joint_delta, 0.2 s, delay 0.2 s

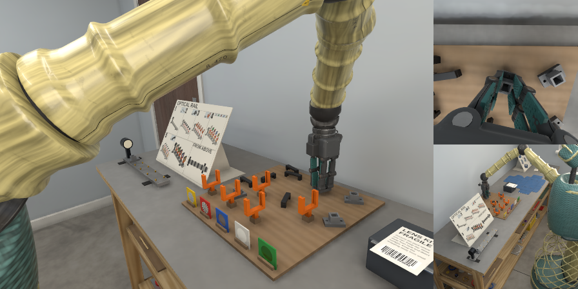R joints 128 42 18 87 -52 -54 56, 796 -490 905, -1 0 -100, -67 -74 0, 21. Torso joints 638. Base. Camera -7 -617 1284, 81 50 -30, 50 -86 -8

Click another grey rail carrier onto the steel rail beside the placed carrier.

R560498502519512450495480 B500500500
